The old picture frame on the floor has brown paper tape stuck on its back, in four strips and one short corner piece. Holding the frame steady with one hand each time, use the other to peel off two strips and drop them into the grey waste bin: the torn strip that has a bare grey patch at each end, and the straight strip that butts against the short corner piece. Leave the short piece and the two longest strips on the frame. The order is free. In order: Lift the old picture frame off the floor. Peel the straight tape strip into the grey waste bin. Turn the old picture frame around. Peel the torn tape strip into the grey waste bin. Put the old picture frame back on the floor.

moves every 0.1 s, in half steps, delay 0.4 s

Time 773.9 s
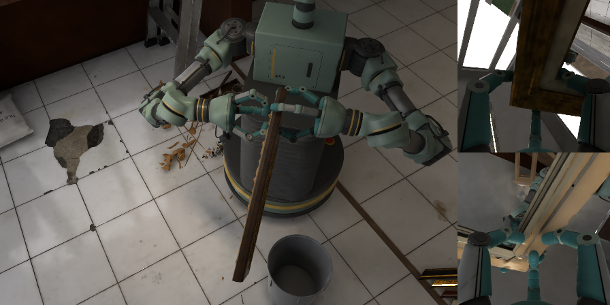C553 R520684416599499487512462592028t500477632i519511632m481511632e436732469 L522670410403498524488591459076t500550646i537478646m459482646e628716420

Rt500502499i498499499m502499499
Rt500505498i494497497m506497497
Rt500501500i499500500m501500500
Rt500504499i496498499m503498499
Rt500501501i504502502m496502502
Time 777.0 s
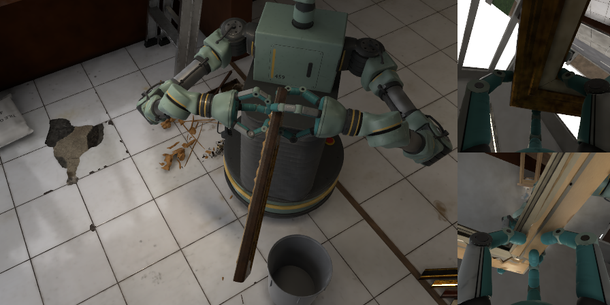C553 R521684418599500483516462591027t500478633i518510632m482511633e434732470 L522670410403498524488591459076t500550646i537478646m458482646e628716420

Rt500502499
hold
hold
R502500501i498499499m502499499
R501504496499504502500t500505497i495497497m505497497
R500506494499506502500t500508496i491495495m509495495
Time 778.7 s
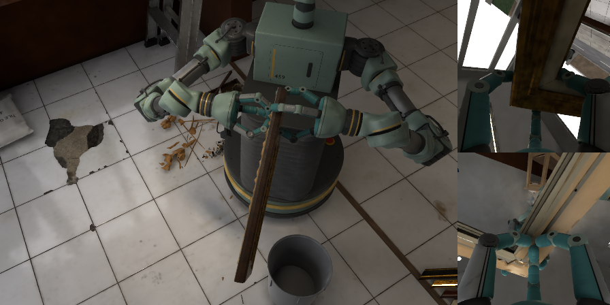C553 R520685415597503476524462589006t500489633i509506633m491506633e433731471 L522671410403498524488591459076t500550646i537478646m458482646e628716420

Rt500506499i495497499m505497499
Rt500503499i499499499m506496499
Rt500506496i493495495m507496495
Rt500510492i488492490m512493490
Rt500513490i485491487m515491486
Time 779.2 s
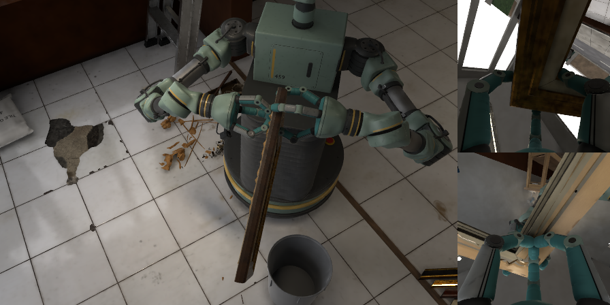C553 R520685414597503476524462589000t500494635i506505635m494504635e433731471 L523670410403499524488590459076t500550646i536478646m458482646e628716420

hold
Rt500517485i479488479m521487478
Rt500522479i474485470m526484469
R501498504i474484469m526484468
R498496508
R493496510t500522479
R490494512
R490494514
R490494514
hold
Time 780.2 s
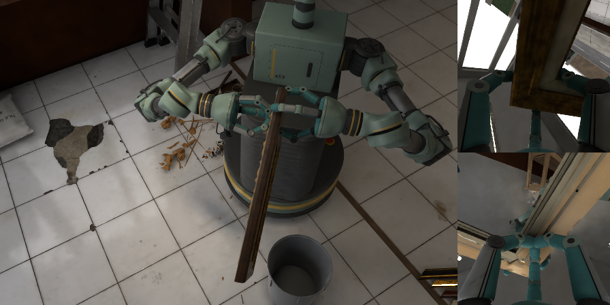C553 R520685415597503475524462589000t500494634i505504634m495505634e432731471 L522671410403499524488591459076t500550646i536478646m458482646e628716420

R495496509
hold
hold
hold
hold
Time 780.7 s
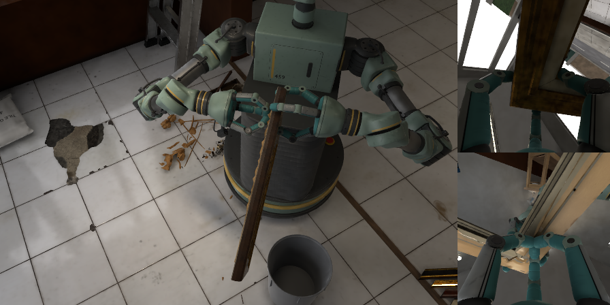C553 R518685416597503476524462589000t500494634i505504634m495504634e431731472 L522671410403498525488591460076t500550646i536478646m458482646e628716420

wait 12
R496500507
R495506511
R492510514
R489514515
R489516515
R487518517i474484469
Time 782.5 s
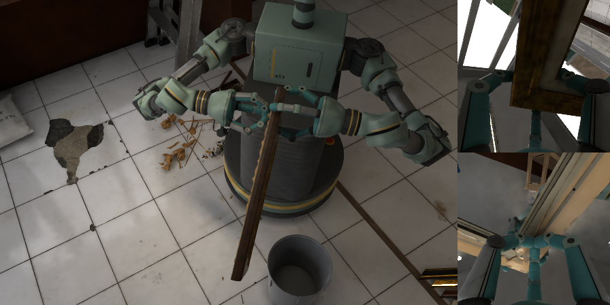C553 R518685417597503476524462589000t500495634i505504634m495504634e431731473 L522671410403498525488591460076t500550646i536478646m458482646e628716420

R487520517
R486522519
R486524519
R483526520
R483524516
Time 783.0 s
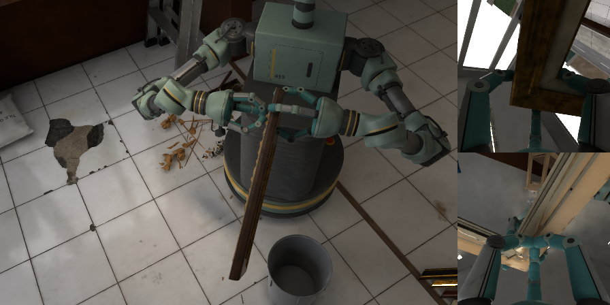C553 R516687418597502475524463590000t500494635i505503634m495504634e429733475 L521672411403498525488591461076t500552646i538480646m460483646e627717420

R483520514m526483469
hold
hold
R497502503
hold
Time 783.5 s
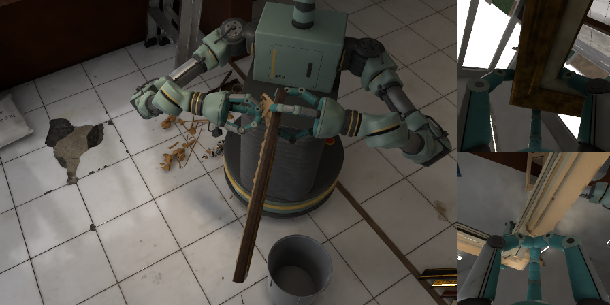C553 R514691421597503476523462590000t500495634i505503634m495505634e427736479 L522671410403498524488590459076t500552646i538481646m460483646e628716420

hold
hold
hold
R494506506
R488512511
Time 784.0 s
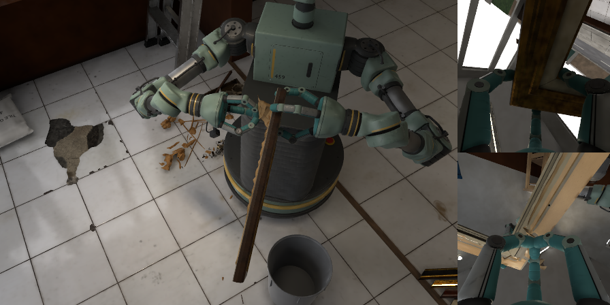C553 R513693422597503476523462590000t500495634i505503634m495505634e426737480 L522671410403498524488590459076t500552646i538480646m460483646e628716420

R483520516
R482524518e494526521
R482528519
R483530520
R487534521
R489538524
R494546525t500507494i490494492m510493492
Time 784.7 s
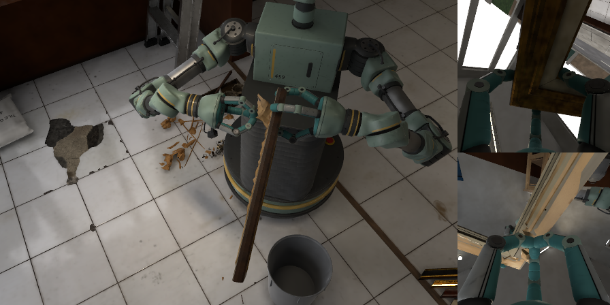C553 R510696424597503476524462589000t500495634i505503633m496504634e425741484 L522670410403498524488590459076t500551646i537480646m459483646e628716420

R498554527498500501500 L501494502
R502562528t500509493i488493491m511492490 L501492502
R503566530t500513490i484491487m515491486 L503488503
R507572533498500501500t500510492i488493490m512492489 L505484504493500502500
R509578534496500501500t500507494i492495493m508494493 L507482504491500502500
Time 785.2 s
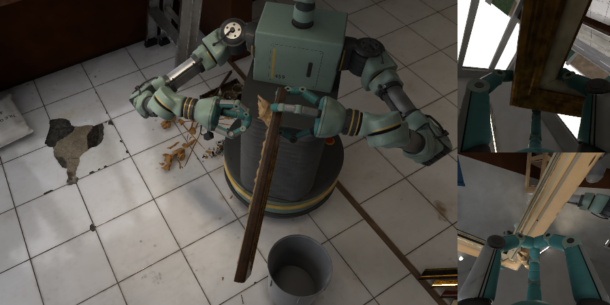C553 R508704428597503476524462589000t500494634i506503634m495504634e423747491 L522670410403498524488591459076t500551646i537479646m459483646e628716420

R509582532494500500500t500505496i495496496m505496495 L509476505489500503500
R512584531493500502500t500502497i498498497m501498497 L509474505489500503500
R511582526493500502500t500503497i497498497m502497497 L511468505489500503500
R511580524491500503500 L510466507489500503500
R511580518491498503500m503497497 L512462508486500504500
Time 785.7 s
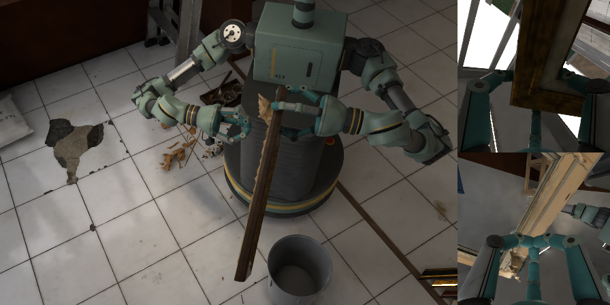C553 R508719434597503475524464590000t500493634i506503634m495503634e422756501 L523669410403498524488590458076t500551646i537479646m459483646e628714420

R512580514489498503500 L512462508486500504500
R512578510491498503500 L513458506484500504500
R511578505489500503500 L513458506484500504500
R510578503489500503500t500503497 L515456507484500504500
R509578498489500503500 L515456507484500504500
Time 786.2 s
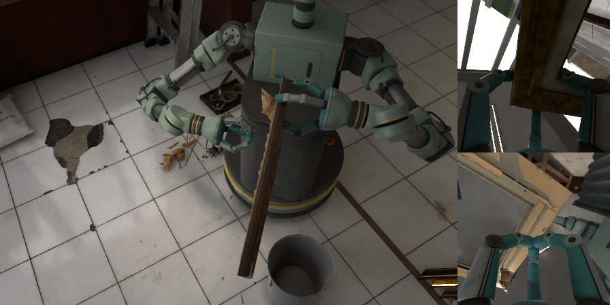C553 R510735438597503475524470592000t500492634i507503633m494504633e424764509 L525663411403498524487587453076t500551646i536479646m459483646e628711420

R508578494489500503500i497498497 L515454507484498506500
R507576490489500503500 L515456507482498505500
R507578485489500503500i497499498 L515456507482500505500
R507578483489500503500 L515458507484500504500
R504580480489500503500e536538498 L515458507484500504500
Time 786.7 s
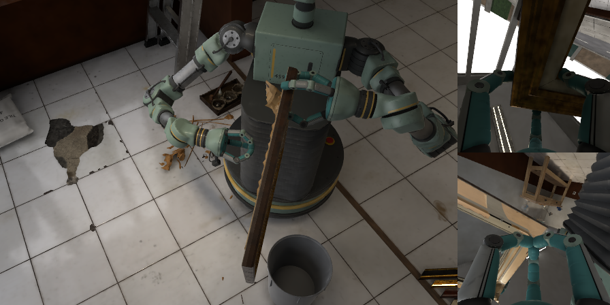C553 R512751439597502475524477594000t500492634i507503633m494503633e428772514 L527656411403499525486584447076t500551646i536479646m458483646e628705420

R504580480489500503500 L514460508484500504500
R502582480491500503500 L512462508484500504500
R502584480491500503500 L512464508484500504500
R502586480493500502500t500503498 L511468505486500504500
R501588482493500502500 L509470505486500504500
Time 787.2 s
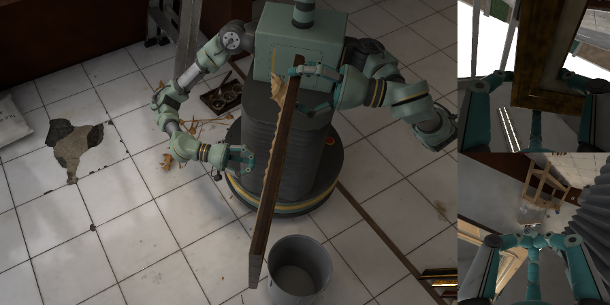C553 R513768435597502475525485596000t500492633i507503632m494503633e434779515 L530648412403499524484579440076t500551646i535478646m457484646e627700421

R500590485 L509474505
R500592487495500503500 L506478506489500503500
R500586494496500501500 L505482506
R499576498 L503488505
R498558499
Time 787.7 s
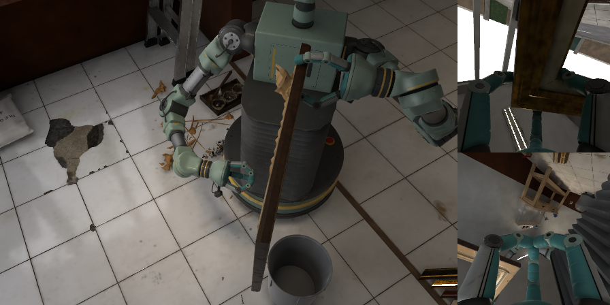C553 R513785431597502475525491596000t500492633i507503632m494503633e440785514 L532642412403499524483575436076t500551646i534478646m457484646e627696422

R499542502
R501524502i497499498
R501510502
hold
Rt500502498
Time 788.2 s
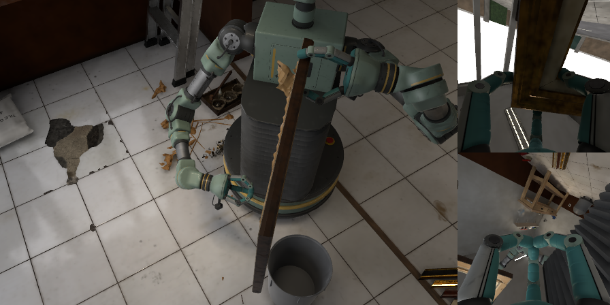C553 R513801430597501476525493597000t500492633i507503632m494503633e445788512 L533640413403499524483573434076t500551646i534478646m457484646e627695422

Rm503498498
hold
hold
Rt500503498
R498496499
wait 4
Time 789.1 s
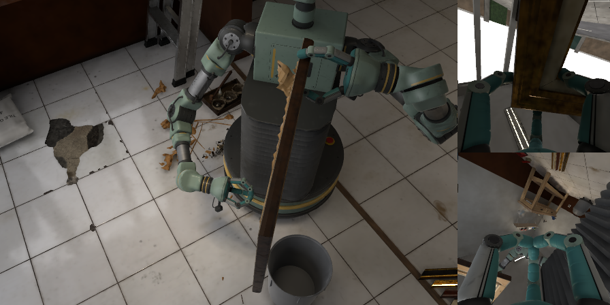C553 R513803430597502475525493597000t500492633i507503632m494503633e446788512 L533640413403499524483573434076t500551646i534478646m457484646e627695422

R494476498502500501500t500500498i500501498m500499498 L501498504
R485450495t500489501i510506500m490505500 L499500504
R471412491506500500500t500478500i520512501m479511500 L497508503496500501500
R461384490509498498500t500476500i522513501m478513500 L493514502500500500500
R455364489511498497500t500484499i515509500 L491522502502500501500
R453354488509498497500m493505500 L489528501504500499500
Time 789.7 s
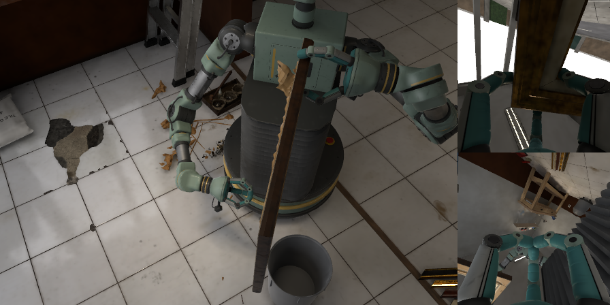C553 R512801429597502475525492597003t500490633i508504632m492504632e444787512 L533640413403499524483573434076t500551646i534478646m457484646e627695422

R455352489509498497500t500499500i502501500e455448476 L490532499504500499500
R459352490511498497500 L488538498506500500500
R467350490512498495500t500501500i499500500 L486542498507500498500
R475348492512498495500t500501500m501500500 L485544500509500498500
R487346494512498495500 L484546499509500498500
